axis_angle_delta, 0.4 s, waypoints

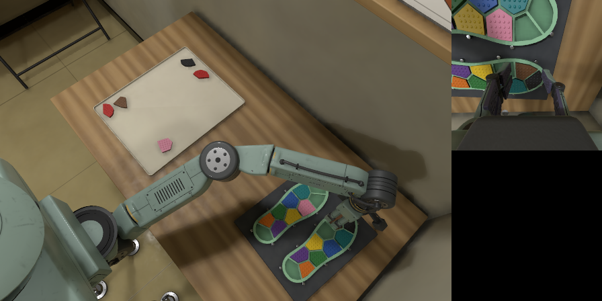R 773 -359 73, 0 0 -100, 100 -3 0, 58. Base. Camera 393 -279 962, 27 30 -91, 75 -66 0

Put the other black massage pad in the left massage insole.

position: 0.0 0.0 0.0
base: 0.1 3.5 0.0
